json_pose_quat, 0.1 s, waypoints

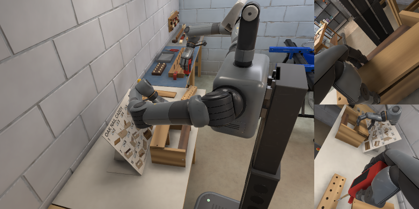R 452 -535 250, 4 3 -100, 18 98 4, 35, tips 18 20 124, 26 71 125, 6 71 125, -14 63 120. L 426 -65 145, -2 -3 -100, 99 14 -2, 69, tips 17 -5 124, 28 -91 125, 6 -90 125, -16 -89 121. Base. Camera -7 775 892, 41 -72 -57, -89 -44 -8
{"right": {"position": [0.452, -0.535, 0.250], "rotation": [0.016, 0.091, 0.996, 0.019], "gripper": 0.035, "thumb": [0.018, 0.020, 0.124], "index": [0.026, 0.071, 0.125], "middle": [0.006, 0.071, 0.125], "ring": [-0.014, 0.063, 0.120]}, "left": {"position": [0.426, -0.065, 0.145], "rotation": [0.002, 0.657, 0.754, -0.017], "gripper": 0.069, "thumb": [0.017, -0.005, 0.124], "index": [0.028, -0.091, 0.125], "middle": [0.006, -0.090, 0.125], "ring": [-0.016, -0.089, 0.121]}, "base": [0.000, 0.000, 0.000]}

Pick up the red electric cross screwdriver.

{"right": {"position": [0.452, -0.535, 0.251], "rotation": [0.013, 0.087, 0.996, 0.025], "gripper": 0.021, "thumb": [0.025, 0.071, 0.099], "index": [0.023, 0.039, 0.113], "middle": [0.006, 0.052, 0.118], "ring": [-0.014, 0.061, 0.119]}, "left": {"position": [0.425, -0.064, 0.145], "rotation": [-0.010, 0.655, 0.756, -0.008], "gripper": 0.054, "thumb": [0.020, -0.042, 0.118], "index": [0.026, -0.067, 0.124], "middle": [0.007, -0.078, 0.123], "ring": [-0.018, -0.084, 0.121]}, "base": [0.000, 0.000, 0.001]}
